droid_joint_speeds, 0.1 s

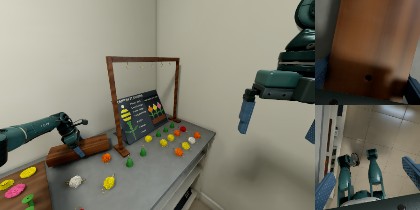R joints 144 35 -112 97 -47 97 -123, 389 -150 374, 0 0 -100, 0 -100 0, 110. L joints 86 63 -103 41 -62 71 -72, 515 588 42, 21 -20 -96, -71 -71 0, 100. Torso joints 346. Base. Head 16 21. Camera 119 27 513, 90 26 -36, 28 -96 0

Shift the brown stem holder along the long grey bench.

[0.00, 0.00, 0.00, 0.00, 0.00, 0.00, 0.00, 0.00, -0.18, -0.10, 0.02, -0.14, 0.06, -0.08, -0.10, 0.24, 0.000, 0.000, 0.000, 0.00, 0.00, 0.00]
